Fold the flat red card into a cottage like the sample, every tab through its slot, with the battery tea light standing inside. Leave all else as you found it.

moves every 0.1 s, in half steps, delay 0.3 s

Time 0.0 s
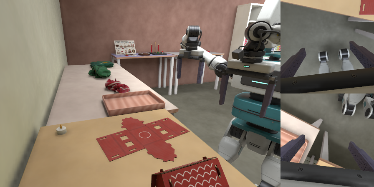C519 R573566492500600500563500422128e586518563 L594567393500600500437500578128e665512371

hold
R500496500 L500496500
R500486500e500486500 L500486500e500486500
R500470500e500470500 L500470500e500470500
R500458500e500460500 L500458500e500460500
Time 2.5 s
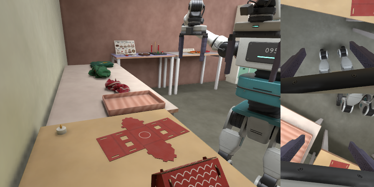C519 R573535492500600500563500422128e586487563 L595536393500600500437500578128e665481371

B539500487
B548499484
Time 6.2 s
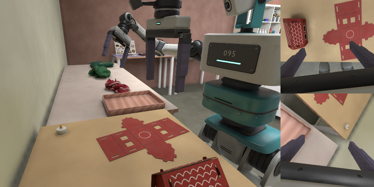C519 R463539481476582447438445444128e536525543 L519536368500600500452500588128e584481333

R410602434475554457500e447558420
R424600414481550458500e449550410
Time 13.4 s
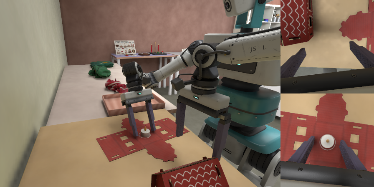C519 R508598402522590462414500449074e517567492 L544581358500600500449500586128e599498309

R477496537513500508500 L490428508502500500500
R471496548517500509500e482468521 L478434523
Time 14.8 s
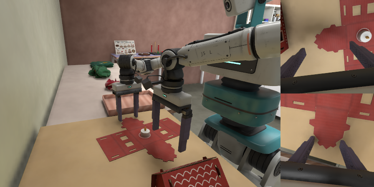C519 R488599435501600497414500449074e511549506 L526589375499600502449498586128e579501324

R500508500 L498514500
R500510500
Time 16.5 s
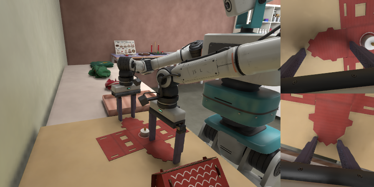C519 R486600437500600500414500449057e511549506 L523600377499600502449498586128e575507327

R503496494 L495472505
R505488495498500500500 L494460509
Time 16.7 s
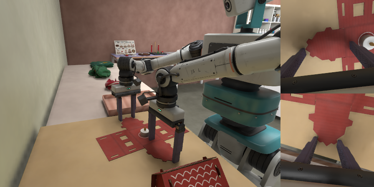C519 R486600437500600500414500449057e511549506 L523600378499600502449498586128e575507328

R506476491491500494500 L492450513
R508466487482500489500 L489448518
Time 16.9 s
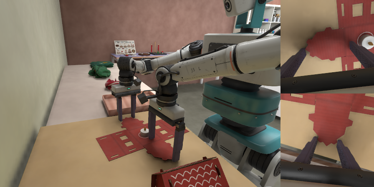C519 R486600437500600500414500449057e511549506 L523598378499600502449498586128e575507328

R509458483474500485500 L483450526
R514454478471500483500 L483454529e492476523
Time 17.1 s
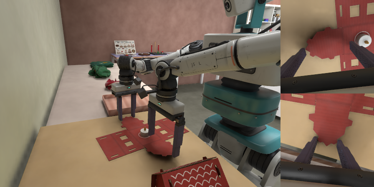C519 R487599437500600500414500449058e511548506 L523593379499600502449498586128e575505328

R517454471469500482500 L491476519
R520458465469500482500 L499502504
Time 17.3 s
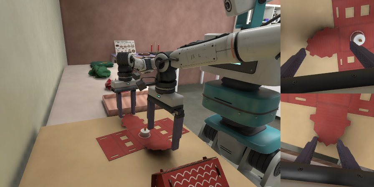C519 R487594437504600493414500449057e511547508 L522587380499600501449499586128e575503329

R523460459471500483500 L506528491
R526464456471500483500 L509544485
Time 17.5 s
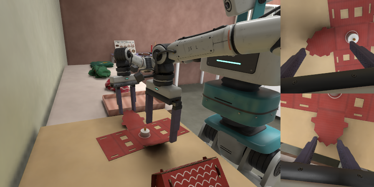C519 R488589435510598482414500449058e512546511 L520583383499600501449499586128e574500332

R529474450471500483500 L508548487
R532480447471500481500 L506542491
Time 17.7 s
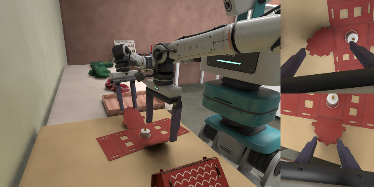C519 R490584432516595472414500449058e513546512 L521584382499600501449499586128e575499332

R532490445471500481500 L503528494
R531500449473500483500 L501516496
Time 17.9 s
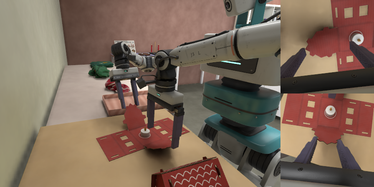C519 R493580427522590462414499449058e513546513 L522589380499600501449499586128e575501330

R525508464480500486500 L501508494
R514512476487500492500 L504504490
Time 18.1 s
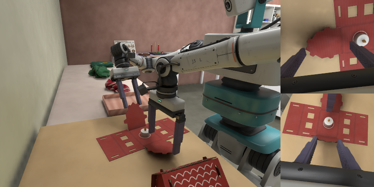C519 R496577421528583453414499449058e514547513 L523593379499600501449498586128e576504328

R508512489495500495500 L504502490
hold
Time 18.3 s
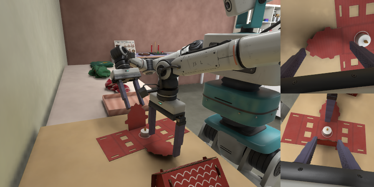C519 R499576417532576444414499449058e515550513 L523594378499600502449497586128e576505328

hold
hold
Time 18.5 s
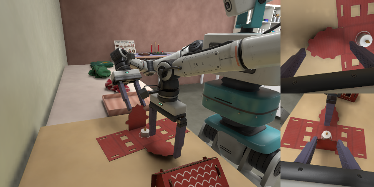C519 R500576415534573441414499449058e516552513 L524594378498600502449497586128e576505327

R502512500498502498500 L498516502
R502514500497502495500 L495528503
L493518505
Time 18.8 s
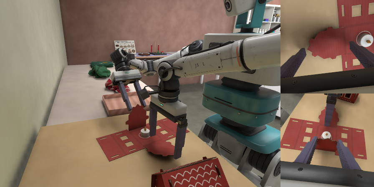C519 R500576414535572441414499449057e516552513 L524595377498600502449497586128e577505326

L493498507
L492472513502500500500e499482508
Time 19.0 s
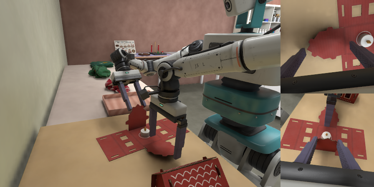C519 R500576414535571439414499449058e517552514 L524596377498600503449497586128e577506326

L489450516506500503500e503472507
L483434527509500506500
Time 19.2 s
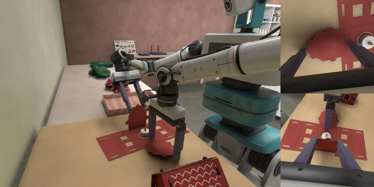C519 R500576414536570438414499449057e517553514 L523598378498600502449497586128e576507327

L477430539511500506500
R500512500 L469432547513500508500
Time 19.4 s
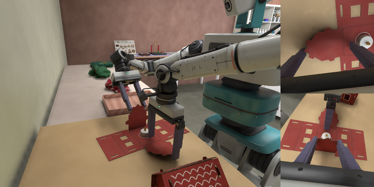C519 R500576414536570438414499449057e517553514 L523597378499600503449497586128e575506328

L466440555515502509500
L463450559517500509500
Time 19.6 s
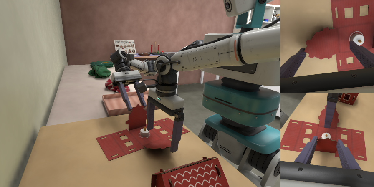C519 R500576414535570438414499449057e517553514 L521588381497600506449493586128e576503328

L461462560517500509500e488494520
L464482555511500508500
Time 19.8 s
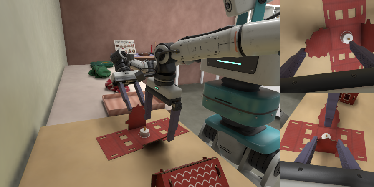C519 R500576414535570438414499449058e517553514 L518580387494599510449488585128e576501329

L472498546
L483516526491500494500
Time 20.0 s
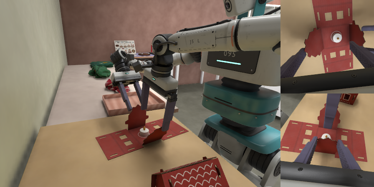C519 R500576414535570438414499450057e517553514 L514574393491598516450481584128e575500331

L495530505478500486500
L500552498473500483500
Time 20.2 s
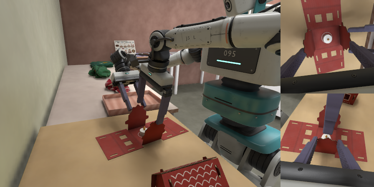C519 R500576414535570438414499450057e517553514 L510572399488597521451476584128e573499335

R500512502502500500540 L500570498474500485500
R500512502502500500540 L500584498483500491500e478532545
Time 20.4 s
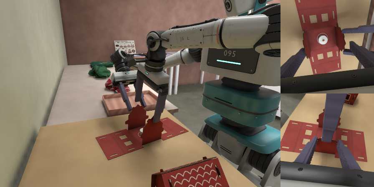C519 R500576414535570438414499450057e517553514 L508573402490598518450479584128e570500340

R500512502502500500540 L498586498
R502512502504500501540 L498570500
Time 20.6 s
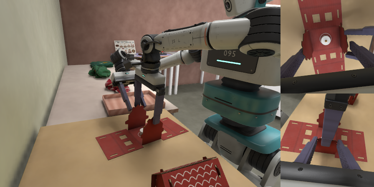C519 R500576414535570438414499450057e517553514 L508578402496600507449492586128e566502348

R500502498502500500540 L500550500
R500498498500500500534 L500530500
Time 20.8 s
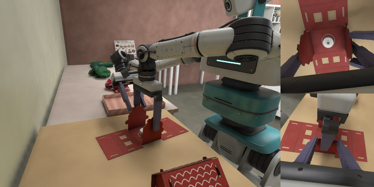C519 R500576414536570438414499450057e517553514 L509588402501600500449500586128e563505353

L500518500
L500510500
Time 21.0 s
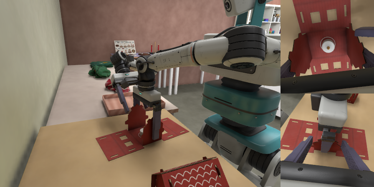C519 R500578414536571439414500450094e517553514 L508596402501600500449500586128e562510354

hold
hold
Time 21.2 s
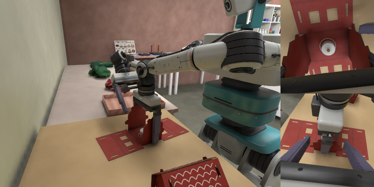C519 R500577414536571439414500450097e517553514 L508599402500600500449500586128e562512354

L500504500500500500490
L500504500500500500490
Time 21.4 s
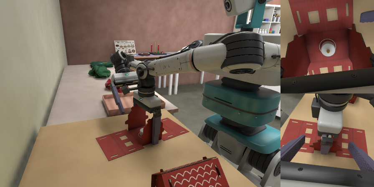C519 R500577414536571439414500450128e517553514 L508600402500600500449500586128e562512354

L500504500500500498490
hold
L500504500500500500490
hold
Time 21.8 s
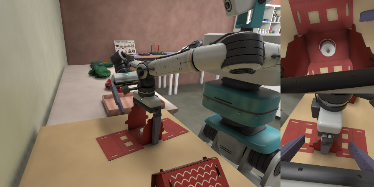C519 R500577414536571439414500450128e517553514 L508600402500600500449500586128e562512354

hold
hold
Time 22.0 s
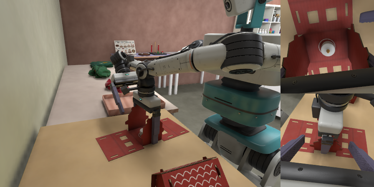C519 R500577414536571439414500450128e517553514 L508600402500600500449500586121e562513354

L502504498500500500509
hold
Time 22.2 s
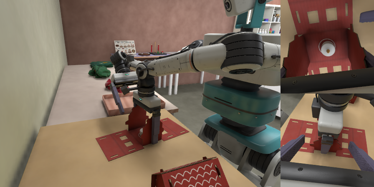C519 R500578414536571439414500450128e517553514 L508600402500600500449500586121e562513354

hold
L500504500
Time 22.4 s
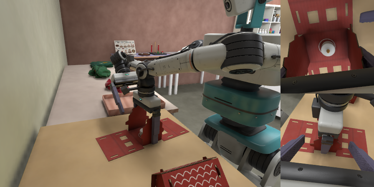C519 R500577414536571439414500450128e517553514 L508600402500600500449500586121e562513354

hold
hold
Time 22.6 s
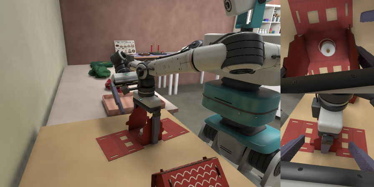C519 R500578414536571439414500450128e517553514 L508600402500600500449500586121e562512354

R496502513500502500500 L500500500
R490506533500506500500 L500492500
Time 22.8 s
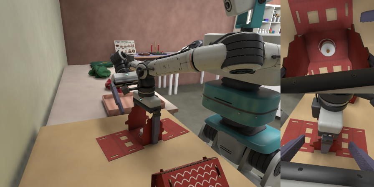C519 R500577414536571439414500450128e517553514 L508600402500600500449500586122e562512354

R492522547500512500500 L500480500
R503548555500518500500 L500466500
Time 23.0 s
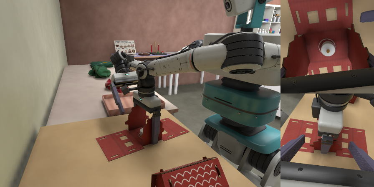C519 R500577414536571439414500450128e517553514 L508600402500600500449500586122e562513354

R516568549500522500500 L500460500
R528578537500522500500 L500460500e504474503
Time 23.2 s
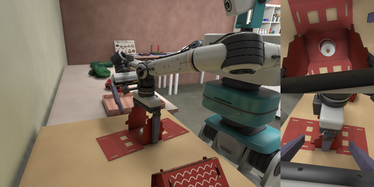C519 R499578418534571438412500452128e519552517 L508600402500600500449500586122e562512354

R532564516500518500500 L500470500
R528538491500510500500 L500484500
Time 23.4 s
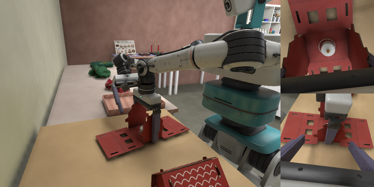C519 R499583424530571436409500458128e524551525 L508596402500600500449500586122e562510353

R520516481 L500506500
R511506486 L500528498
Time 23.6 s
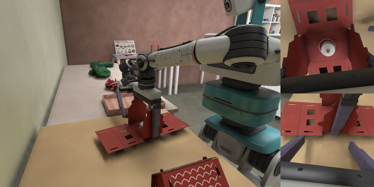C519 R502592428524571433406500466128e530547534 L508592402500600500449500586122e563508353

R503500492 L500544500
L500548502
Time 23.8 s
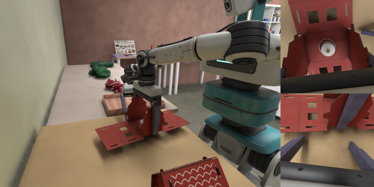C519 R505596427521570432405499470128e532546536 L508590402500600500449500586122e563506353

R492488490 L500538502
R479472480 L498522500
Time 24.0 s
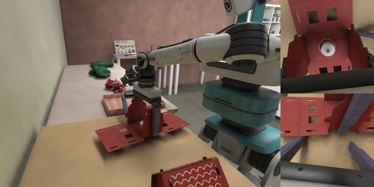C519 R507597426521571432405500470128e532548535 L508592402500600500449500586122e563508353

R471460471 L498510500
R465456466
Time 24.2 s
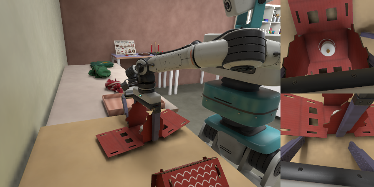C519 R507597425521571432405499470128e532548535 L509596402501600500450500586122e562511353

R465462466
R468470472
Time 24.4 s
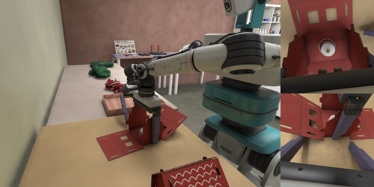C519 R504594424521571433405499470128e530549533 L509600402501600500450500587122e562513353

R476478477
R480490486
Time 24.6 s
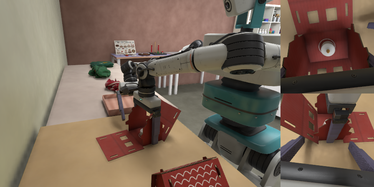C519 R500590420521571433405500469128e527552528 L509600402500600500450500587122e562513353

R489496494500502500500
R498500502
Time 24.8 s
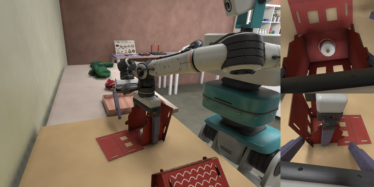C519 R497586417522571433405500469128e524553524 L508600402500600500449500586122e562513353

R507500507
R516502513
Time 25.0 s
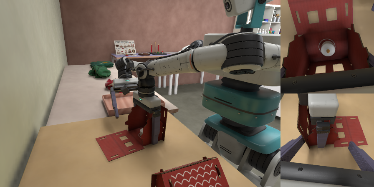C519 R495585416521571433405500469128e522554521 L508600402500600500449500586122e562513353

R516504511
hold
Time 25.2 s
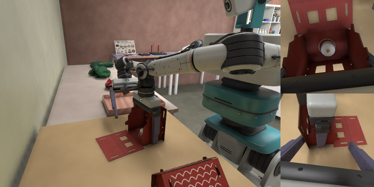C519 R495585416521571433405500470128e522554521 L508600402500600500449500586122e562513354

hold
R497502504 L500502502
